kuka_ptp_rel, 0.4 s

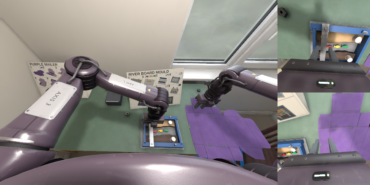R joints 105 73 -121 100 -72 1 -62, 437 -410 134, 0 0 -100, -3 -100 0, 32. L joints 91 -4 -110 98 -70 -2 10, 332 -83 101, 0 0 -100, -2 -100 0, 32. Torso joints 746. Base. Head 0 52. Camera 131 -3 690, 61 0 -79, 0 -100 0

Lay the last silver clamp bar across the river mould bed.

R: PTP_REL {A1 -0.02, A2 -0.05, A3 -0.01, A4 -0.08, A5 0.02, A6 0.04, A7 -0.03}
L: PTP_REL {A1 1.18, A2 0.46, A3 1.45, A4 1.00, A5 -1.22, A6 1.05, A7 0.55}
L: GRIP(32.0)
